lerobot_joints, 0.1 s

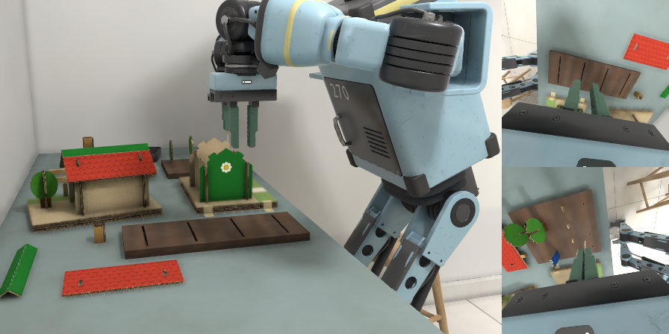R joints 107 72 -86 137 86 -89 -25, 347 -293 118, 0 0 -100, -100 0 0, 1. L joints 112 56 -79 113 93 -99 -32, 456 273 186, -1 0 -100, 100 1 -1, 20. Torso joints 430. Base. Camera 695 1144 361, -27 -93 -24, -96 28 1
{"right_j1.pos": 106.6, "right_j2.pos": 71.7, "right_j3.pos": -86.4, "right_j4.pos": 136.7, "right_j5.pos": 85.6, "right_j6.pos": -89.3, "right_j7.pos": -25.1, "right_grip.pos": 1, "left_j1.pos": 111.9, "left_j2.pos": 56.0, "left_j3.pos": -79.1, "left_j4.pos": 113.0, "left_j5.pos": 92.8, "left_j6.pos": -99.1, "left_j7.pos": -32.4, "left_grip.pos": 18, "t1.pos": 429.6, "forward.pos": 0.0, "left.pos": 0.0, "turn_left.pos": 0.0}

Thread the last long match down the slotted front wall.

{"right_j1.pos": 109.4, "right_j2.pos": 59.5, "right_j3.pos": -85.2, "right_j4.pos": 135.0, "right_j5.pos": 89.1, "right_j6.pos": -91.6, "right_j7.pos": -14.6, "right_grip.pos": 0, "left_j1.pos": 111.8, "left_j2.pos": 56.0, "left_j3.pos": -79.2, "left_j4.pos": 113.0, "left_j5.pos": 92.8, "left_j6.pos": -99.0, "left_j7.pos": -32.5, "left_grip.pos": 18, "t1.pos": 430.3, "forward.pos": -0.1, "left.pos": 0.1, "turn_left.pos": 0.0}
